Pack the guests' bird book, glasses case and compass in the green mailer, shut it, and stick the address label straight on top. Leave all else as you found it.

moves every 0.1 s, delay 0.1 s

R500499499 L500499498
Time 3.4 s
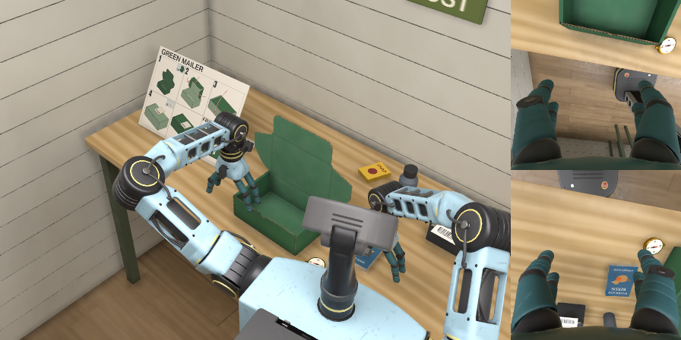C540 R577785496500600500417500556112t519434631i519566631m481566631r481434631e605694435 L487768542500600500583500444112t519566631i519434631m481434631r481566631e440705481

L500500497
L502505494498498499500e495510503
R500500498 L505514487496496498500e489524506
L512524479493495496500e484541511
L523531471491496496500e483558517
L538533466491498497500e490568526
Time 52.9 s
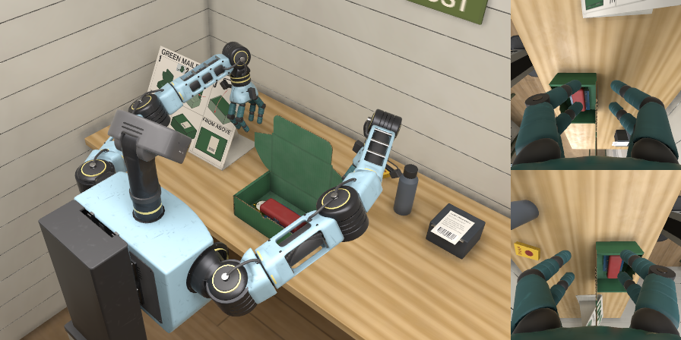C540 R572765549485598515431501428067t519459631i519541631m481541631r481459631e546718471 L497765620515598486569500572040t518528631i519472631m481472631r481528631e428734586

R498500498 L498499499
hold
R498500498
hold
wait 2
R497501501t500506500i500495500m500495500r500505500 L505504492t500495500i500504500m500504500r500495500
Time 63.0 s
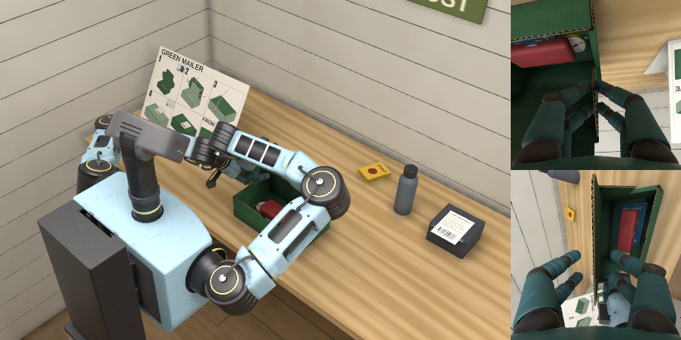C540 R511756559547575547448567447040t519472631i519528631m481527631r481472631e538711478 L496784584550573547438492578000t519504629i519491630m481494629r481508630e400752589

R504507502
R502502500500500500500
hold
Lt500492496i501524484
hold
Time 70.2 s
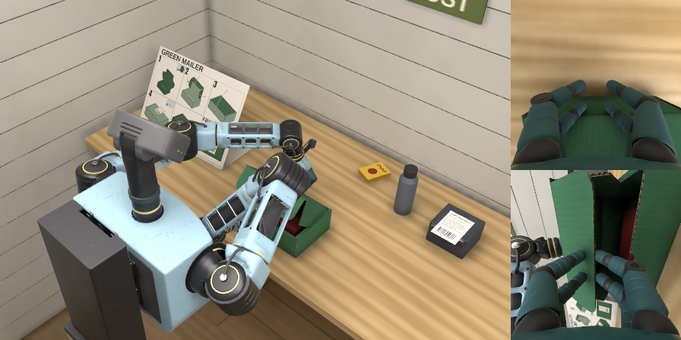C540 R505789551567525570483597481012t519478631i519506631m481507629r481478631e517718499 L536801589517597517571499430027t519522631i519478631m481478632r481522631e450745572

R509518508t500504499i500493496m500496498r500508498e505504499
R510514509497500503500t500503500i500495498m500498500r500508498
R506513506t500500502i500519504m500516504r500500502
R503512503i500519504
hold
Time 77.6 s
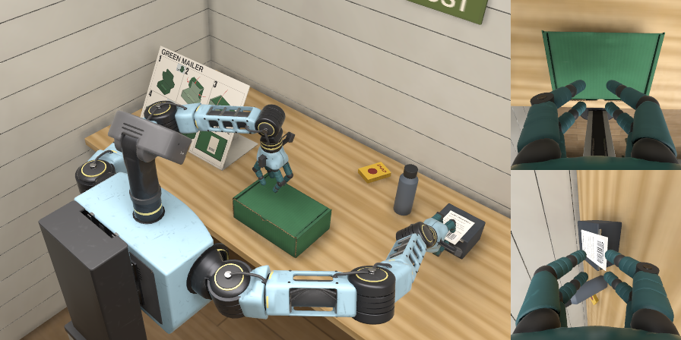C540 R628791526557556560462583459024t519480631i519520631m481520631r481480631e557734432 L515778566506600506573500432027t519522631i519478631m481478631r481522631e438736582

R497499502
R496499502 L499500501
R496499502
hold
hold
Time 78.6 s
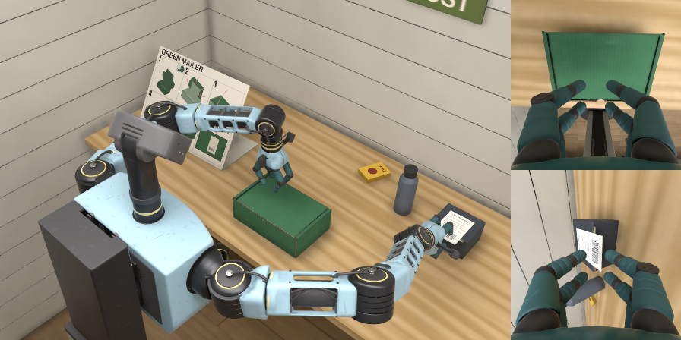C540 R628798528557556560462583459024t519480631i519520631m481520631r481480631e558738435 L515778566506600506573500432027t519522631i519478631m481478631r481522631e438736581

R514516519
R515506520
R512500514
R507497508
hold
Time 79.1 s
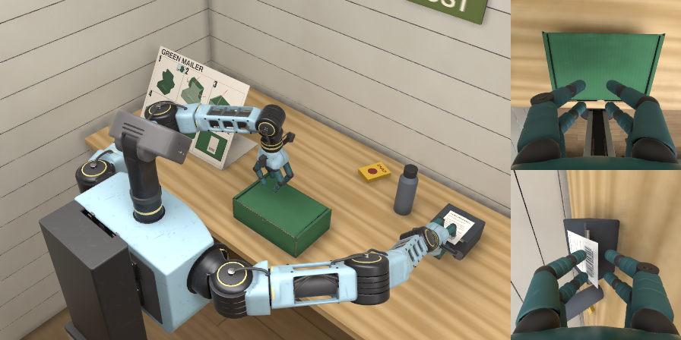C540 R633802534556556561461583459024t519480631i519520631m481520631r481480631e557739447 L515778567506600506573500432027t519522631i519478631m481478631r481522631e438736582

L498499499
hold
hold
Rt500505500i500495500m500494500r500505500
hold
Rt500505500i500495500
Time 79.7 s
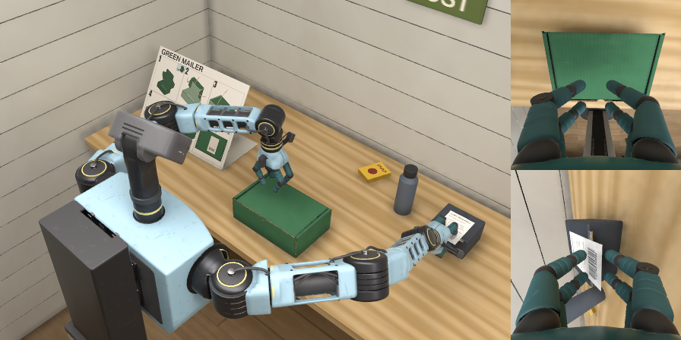C540 R634802534556556560461583459020t519482631i519518631m481518631r481482631e557739447 L515778566506600506573500432027t519522631i519478631m481478631r481522631e438736582

Rt500505500i500495500m500494500r500505500
Rt500505500i500495500m500494500r500505500
Rt500505500i500495500m500494500
Rt500505500i500495500m500494500r500505500
Rt500505500i500495500m500494500r500505500
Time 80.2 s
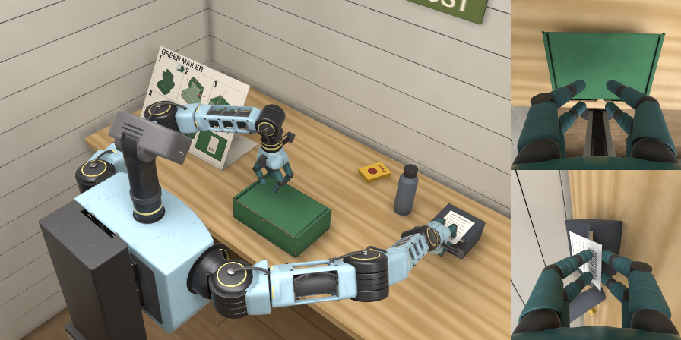C540 R634802534556556560461583459007t519489631i519512631m481510631r481488631e557739447 L515778566506600506573500432027t519522631i519478631m481478631r481522631e438736582

Rt500505500i500495500r500505500
Rt500500499i500495500m500499499r500499500
Rt500503498i500496498m500494497r500504498
Rt500506497i500492496m500490495r500509496
R497495500i500494496e501503498
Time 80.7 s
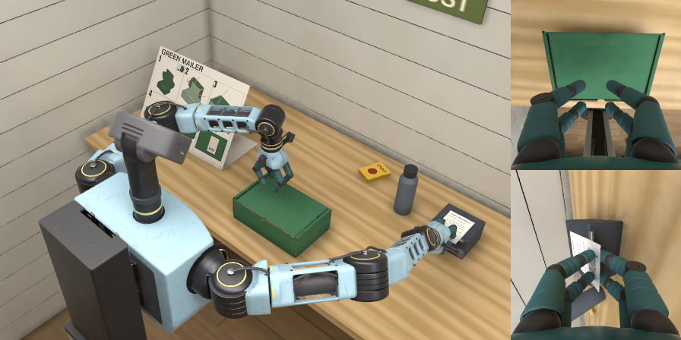C540 R634802534556556560461583459000t519491631i519507631m481506631r481491631e557739447 L515778566506600506573500432027t519522631i519478631m481478631r481522631e438736582

R498488500e501502495
R498480500e501499494
R498473501m500493497
R498468501r500507497
R499466502
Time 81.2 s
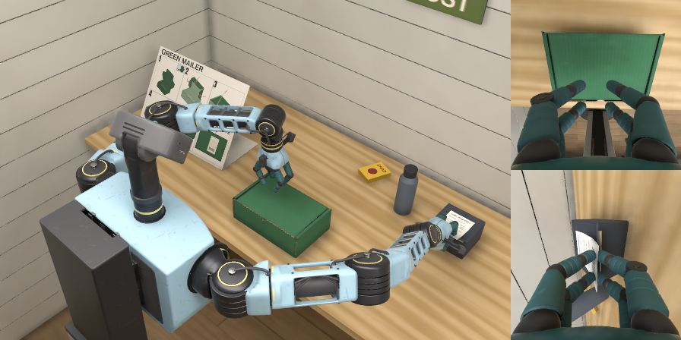C540 R634796535556556560461583459000t519493630i519506630m481505631r481492631e558738445 L515778566506600506573500432027t519522631i519478631m481478631r481522631e438736582

R500466502
R501465503
R500470502
R499479501
hold
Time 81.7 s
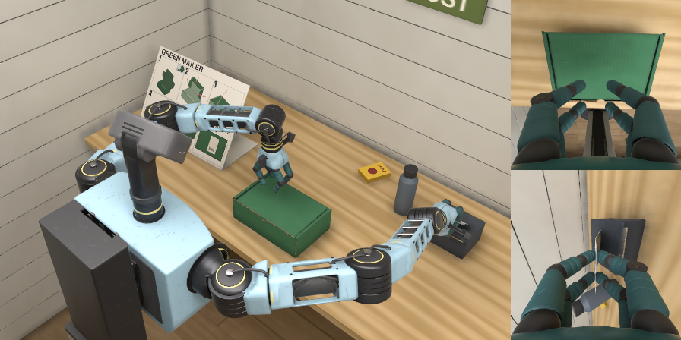C540 R635784536556556560461583459000t519494630i519506630m481505631r481492631e557734443 L515778566506600506573500432027t519522631i519478631m481478631r481522631e438736582

hold
hold
hold
hold
hold
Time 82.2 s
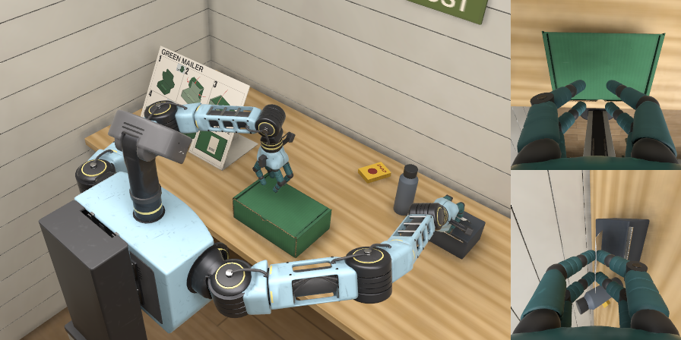C540 R635782536556556560461583459000t519494630i519506630m481505631r481492631e557733443 L515778566506600506573500432027t519522631i519478631m481478631r481522631e438736582

hold
hold
R480490487 L511495515
R461482476 L523491531
R443476471 L532487543
R433477475 L534486544
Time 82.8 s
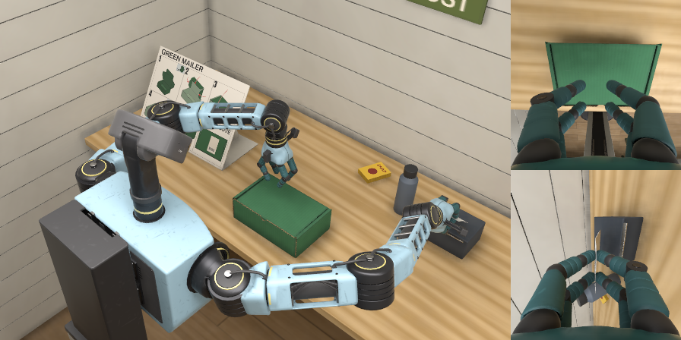C540 R626778530557556560461583459000t519494630i519506630m481505631r481492631e557730432 L521776574505600505573500432027t519522631i519478631m481478631r481522631e443734579

R428481486i500495498r500508496e492497459 L524489533
R425486497e494497475 L513494520
R424490506
R423493512
R423494515
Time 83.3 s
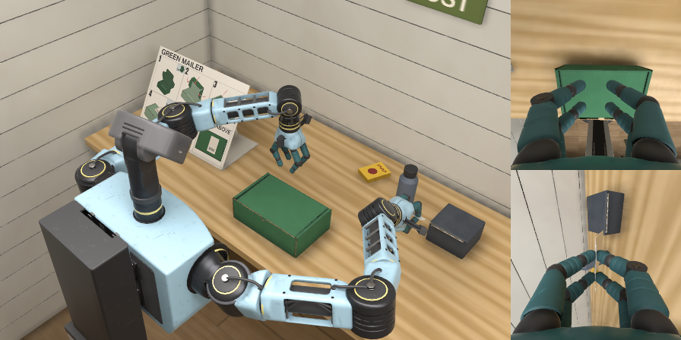C540 R598773529557556560462583459000t519494630i519506630m481505631r481492631e554729421 L527774582505600505573500432027t519522631i519478631m481478631r481522631e449732574

R424496515e503493515
R424495516e503488524
R424495516499499501500
R424496516
R424496516
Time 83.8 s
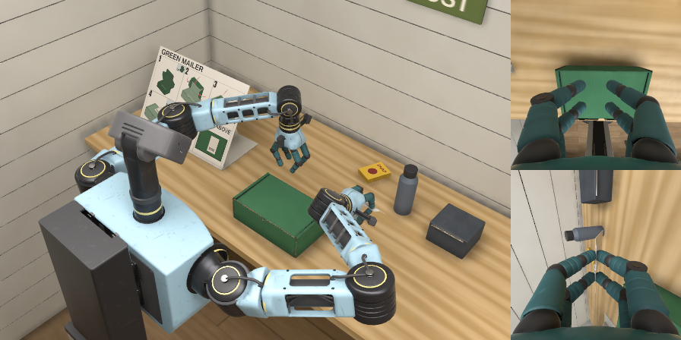C540 R568771535556557560461582459000t519494630i519506630m481505631r481492630e555726429 L528774582506600506573500432027t519522631i519478631m481478631r481522631e449732574

R423496516e499484551
R423496516e495483558
R424497519e491484564
R426499522e485487569
R431504530e478494575
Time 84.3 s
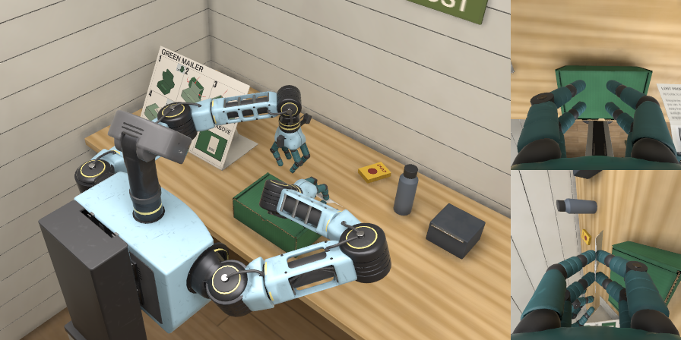C540 R538770543556557560461582458000t519494630i519506630m481505631r481492630e554720452 L527773582506600506573500432027t519522631i519478631m481478631r481522631e449732574

R437509538e472499575
R445514547e467507573
R453517550e466511564
R468514538
R482508522
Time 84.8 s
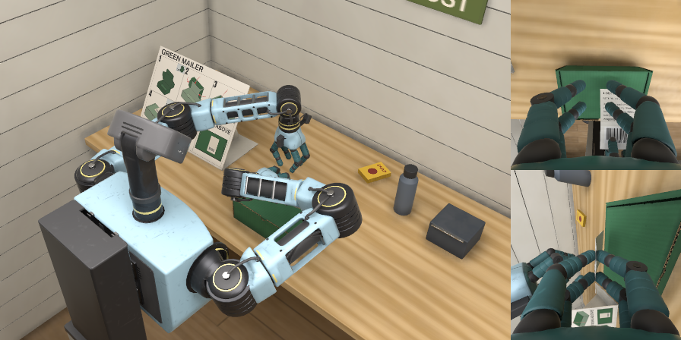C540 R519774559556557559461582458000t519494630i519506630m481505631r481492630e544720476 L527774582506600506573500432027t519522631i519478631m481478631r481522631e449732574

hold
hold
hold
hold
hold
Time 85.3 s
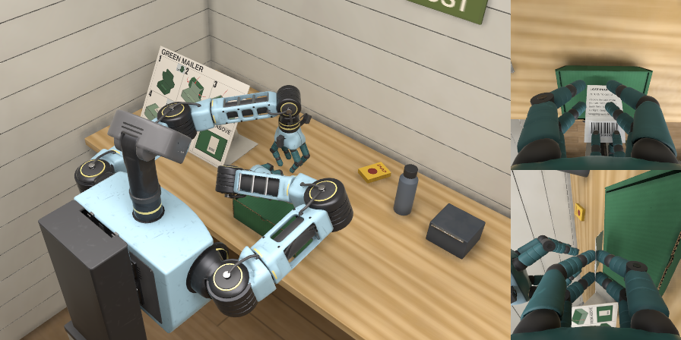C540 R516776563556557560461582458000t519494630i519506630m481505631r481492630e540722482 L527774582506600506573500432027t519522631i519478631m481478631r481522631e449732574

R500499499
R502500499
hold
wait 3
R499509499 L501511496
R499519498499500501500 L503523493
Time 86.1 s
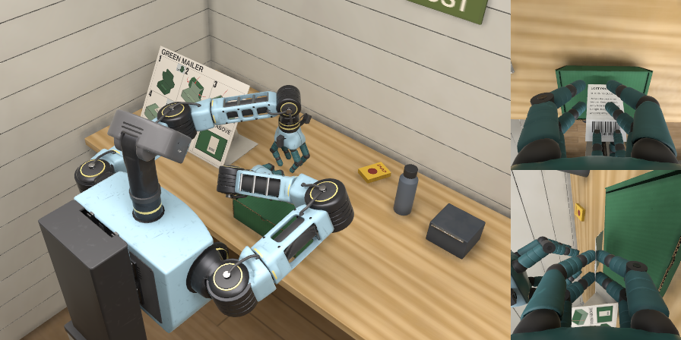C540 R517776563556557560461582458000t519494630i519506630m481505631r481492630e541722482 L527774582506600506573500432027t519522631i519478631m481478631r481522631e449732574

R498526498 L505534490
R497527497497500502500 L506538490
R495526494494500505500 L505538490
R493525492491500509500 L504537491
R494525493487500512500 L502532493
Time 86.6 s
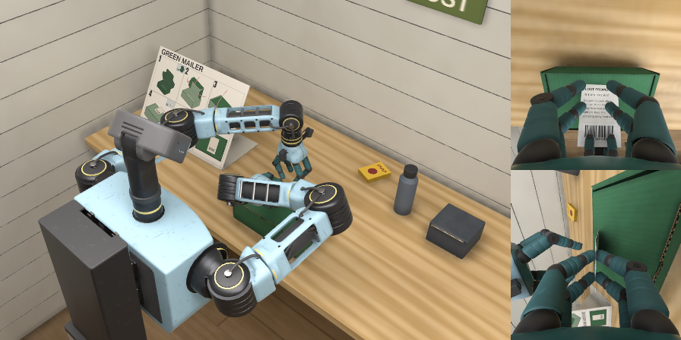C540 R516786562554561558458579455000t519494630i519506630m481505631r481492630e541727483 L530787579505600506574500432027t519522631i519478631m481478631r481522631e450739573

R496524496485500514500e505510497 L501529495
R498517498488499511500e503507498 L500526497
R499509499e502502498 L499524499
L499517499
R499500499499500501500
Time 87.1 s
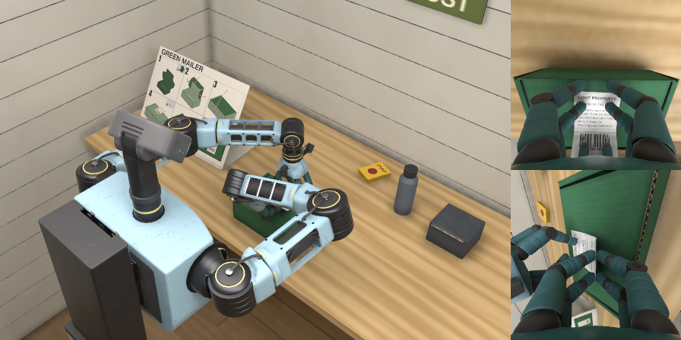C540 R514794560544576547448565444000t519494630i519506630m481505631r481492630e542730483 L530797578506600506573500432027t519522631i519478631m481478631r481522631e450743573

R500500500
hold
Lr500500501
hold
Rt500502499i500498499m500497499r500504498 Lm500500502r500500502
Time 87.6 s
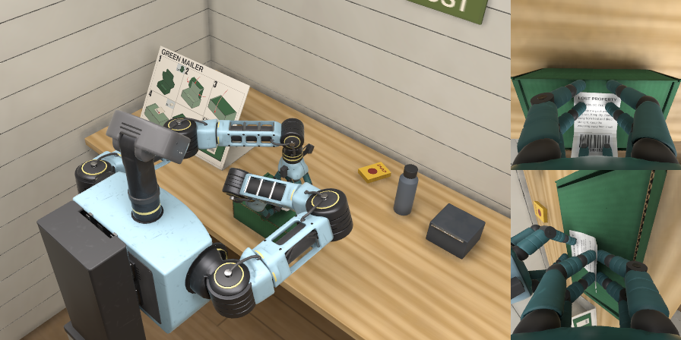C540 R514794560543577547448564443000t519494630i519506630m481505631r481492630e542730483 L530797578505600505573500432027t519522631i519478631m481478630r481522630e451743572

R499499499t500501500i500501500m500499500r500499500
R499498498t500498500i500502500m500502500r500498500
R498497497t500495500i500504500m500504500r500496500
R498498497t500492500i500507500m500510500r500493500 Lr500500502
Rt500492500i500507500m500511499r500494500 Lm500501502
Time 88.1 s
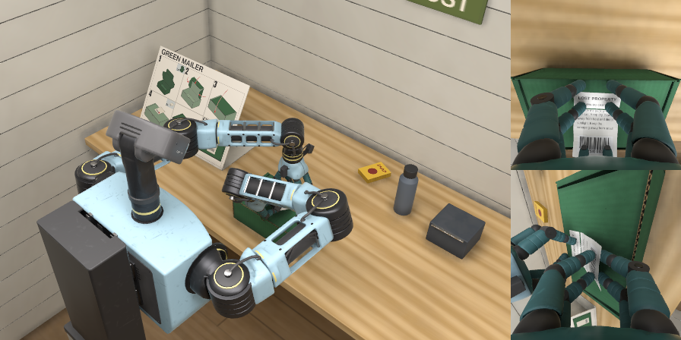C540 R514794560544577547448564444005t519489630i519511630m481509631r481489631e542730483 L530797578505600505573500432027t519522631i519478631m481478631r481522631e451743572

R497499498t500496500i500504500m500510499r500497500
R496498497m500508499r500499500
R495498497i500500501m500507500
Rm500507500 Lr500501502
hold
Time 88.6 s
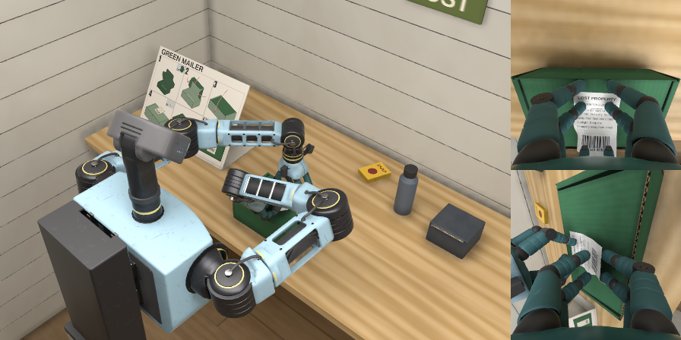C540 R514793559544577547448564444014t519485631i519515631m481515630r481485631e542729483 L530797577505600505573500432027t519522631i519478631m481477631r481521631e451743572

hold
Rt500500501m500500501 Lr500502501
Rm500496501 Lm500502501
hold
hold
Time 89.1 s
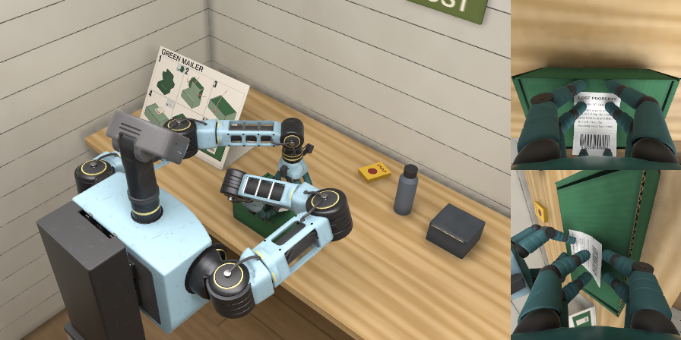C540 R513793559543577547448564444014t519485631i519515631m481517631r481485631e542729483 L530797578505600505573500432027t519522631i519478631m481478631r481522631e451743572

Lm500501501
hold
hold
R501501501
hold
hold
Lr500501500
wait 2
R498499496 Lm500500501
R494498492
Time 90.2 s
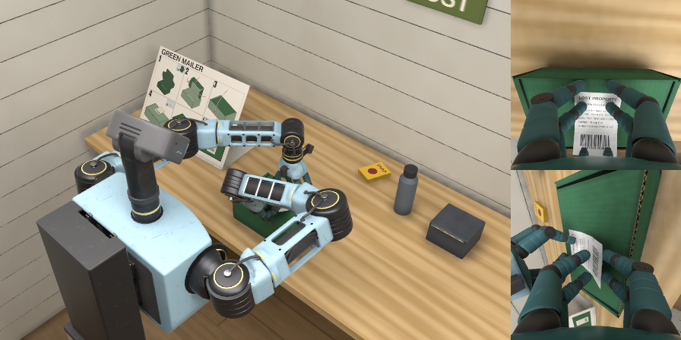C540 R513793559543577547448564443014t519485631i519515631m481515631r481485631e542729483 L530797578505600505573500432027t519522631i519478631m481479631r481523631e451743572

R489496487498500502500 Lr500500501
R486492483495500504500 L500508499
R489484478490500509500 L500498499
R495476473485500513500 L497486496
R508474465484500515500 L488481486500500500500
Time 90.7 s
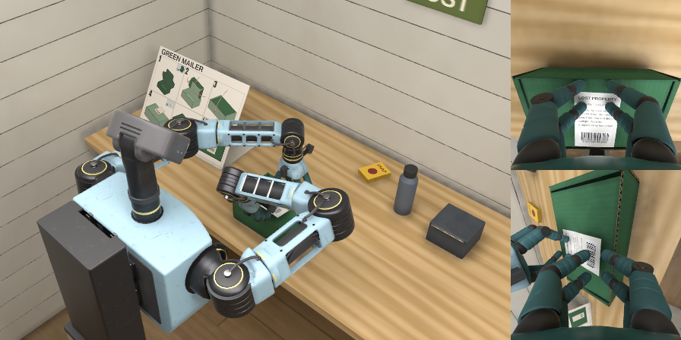C540 R509790553539582542444557440014t519485631i519515631m481515631r481485631e543728481 L530797578505600505573500432027t519522631i519478631m481478631r481522631e451743572

R518476458485500514500 L477480474498500501500
R528482453487500511500 L467487464497500503500m500500499
R535487451489500509500 L465495462496500504500r500499499
R539490451490500508500e522500440 L472506471
R541491451490500508500 L483515482
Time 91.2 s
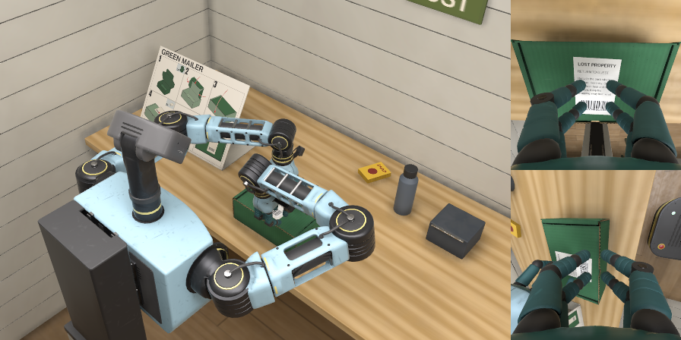C540 R519782534523594525436534431013t519485631i519515631m481515631r481485631e553726460 L520792566503600503573500432027t519522631i519478631m481479631r481522631e443742579

R541491451491500508500 L491521491498500502500
R538492453491500508500 L496522496
R527494465 L498516498
R515497480
L498506500
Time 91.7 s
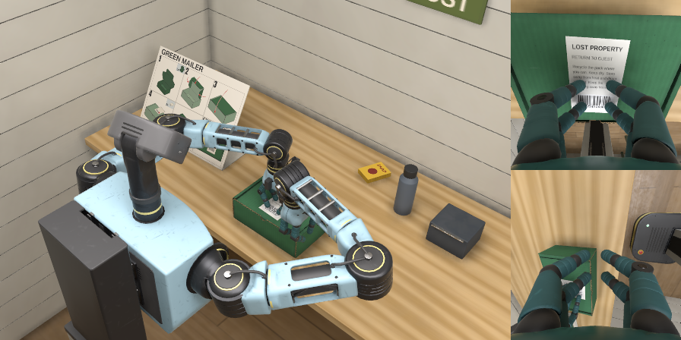C540 R532779517514598517434522428013t519485631i519515631m481515631r481485631e557728440 L518798564501600502574500432027t519521630i519478630m481478631r481522631e442745579

Lt500501501i500500501
R500500500499501500500 Lr500501501
Lm500499501
Li500499501
hold
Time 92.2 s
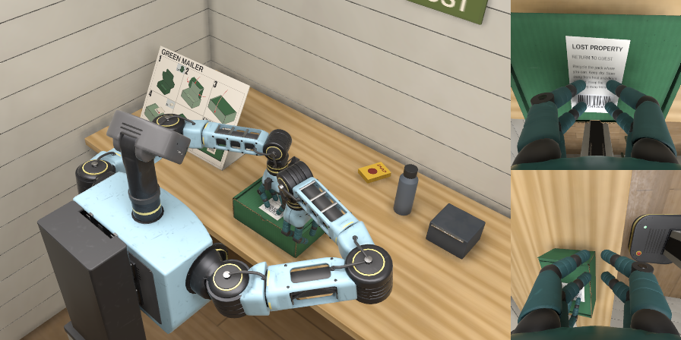C540 R532779517514598515433521428013t519485631i519515631m481515631r481485631e557728439 L518798564502600502573500432027t519521631i519479631m481479631r481522631e442745579

Lt499501501i500499501
Lt499502501
R499500501
hold
Li500498501
Lm500498500
R499500500
hold
Lm500498501
Rt500489500i500512500m500511500r500488501 L498498500t500515500i500485501m500486500r500513500
Rt500482500i500518500m500518500r500482501 L498484500t500517500i500483501m500484500r500516500
Rr500483500 L494468502t500518500i500481500m500484500r500516499
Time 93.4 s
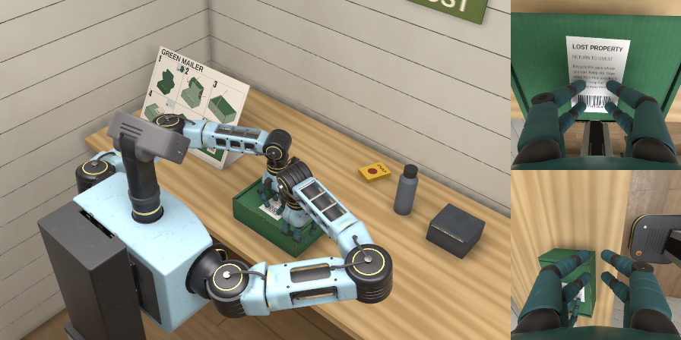C540 R532779517514598515433521428023t519480632i519519632m481520632r481481631e557728440 L517798564501600501574500432037t518528631i519475631m481473631r481526631e442745579

L486455506t500505500i500492500m500496500r500505500
L473452512t500497500i500501499m500502500r500499500
L459456519i500505500
L448461525t500496500
L442464529
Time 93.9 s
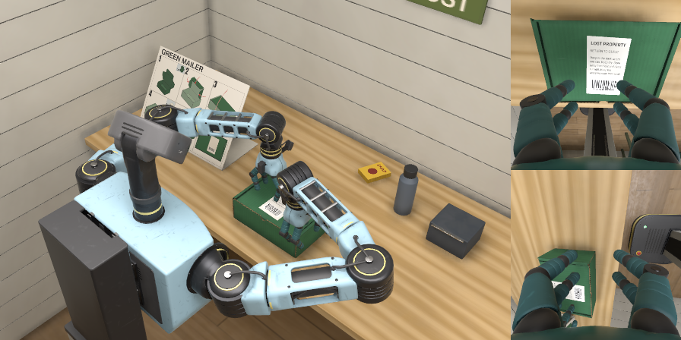C540 R532779517514598515433521428049t519467632i519532631m481533631r481467631e557728439 L509782568502600501573500432054t518535631i519465631m481466631r481534631e432738585

L450471525m500501500r500499500
L467481516
hold
hold
hold
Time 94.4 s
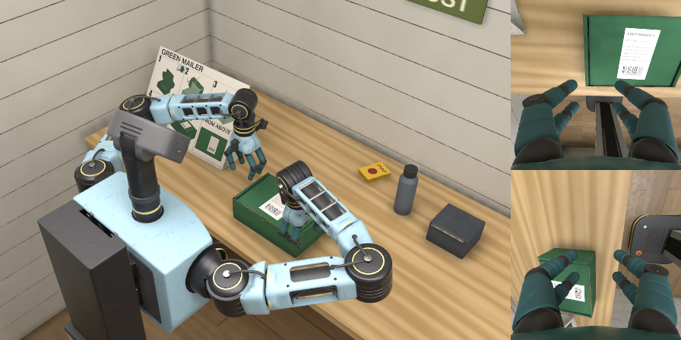C540 R532779517514598515433521428049t519467632i519533631m481533631r481467631e557728439 L495773576502600501573500432051t518534631i519467631m481466631r481534631e421736589

hold
hold
hold
R499499499
R498499498
hold
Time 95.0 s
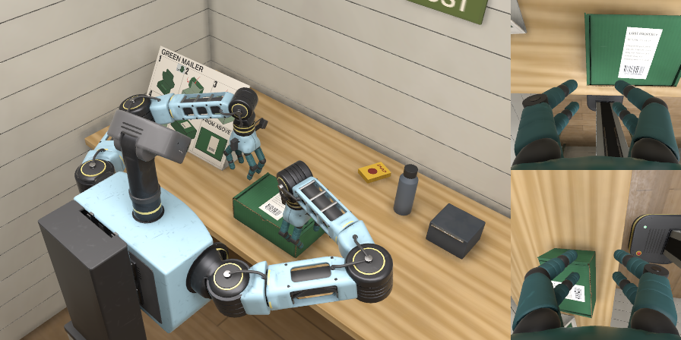C540 R532779517514598515433521428049t519467632i519533631m481533631r481467631e557728439 L495773576501600501573500432051t518534631i519467631m481466631r481534631e421736589

hold
hold
hold
hold
hold
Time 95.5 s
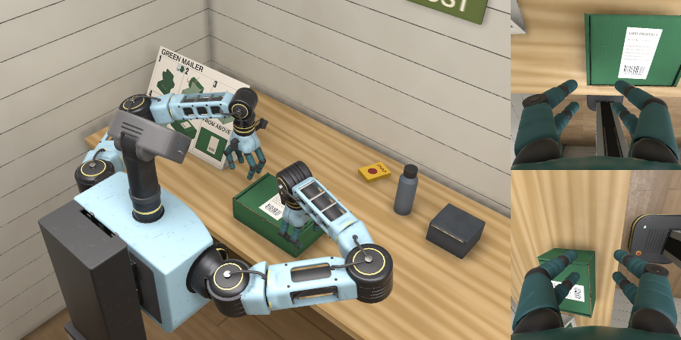C540 R532779517514598515433521428049t519467632i519533631m481533631r481467631e557728439 L495773576501600501573500432051t518534631i519467631m481466631r481534631e421736589

hold
hold
hold
hold
hold
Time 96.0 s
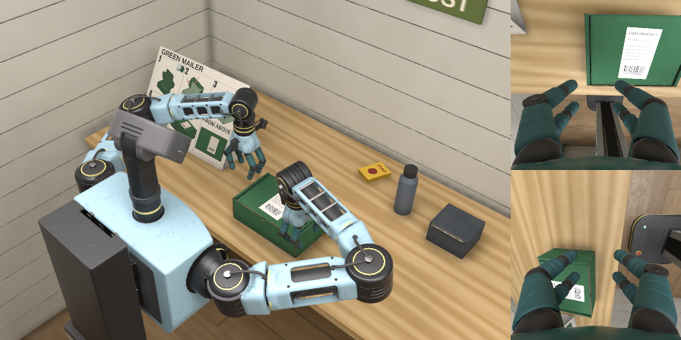C540 R532779517514598515433521428049t519467632i519533631m481533631r481467631e557728439 L495773576501600501573500432051t518534631i519467631m481466631r481534631e421736589

done
